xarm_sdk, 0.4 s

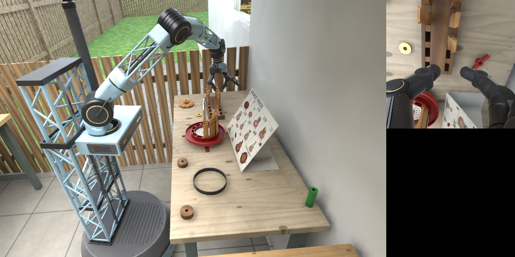R 596 584 201, 5 7 -100, 97 24 7, 32, tips 0 -29 176, 30 125 157, 0 27 178, -30 125 157. Base. Camera 641 -891 829, -14 83 -54, 99 12 -6
arm.set_servo_cartesian([596.3, 584.2, 201.2, 176.2, -2.9, 104.2])
arm.set_gripper_position(180)
arm.move_thumb(0.0, -29.0, 176.0)
arm.move_index(30.3, 124.7, 157.0)
arm.move_middle(0.0, 26.5, 177.8)
arm.move_ring(-30.3, 124.8, 157.0)
base.move(0.0, 0.0, 0.0)

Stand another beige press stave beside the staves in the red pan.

arm.set_servo_cartesian([599.2, 620.2, 186.8, 175.5, -0.2, 100.6])
arm.set_gripper_position(181)
arm.move_thumb(0.0, -29.5, 175.8)
arm.move_index(30.3, 124.7, 157.2)
arm.move_middle(0.0, 26.7, 177.6)
arm.move_ring(-30.3, 124.5, 157.4)
base.move(0.1, 0.0, 0.0)
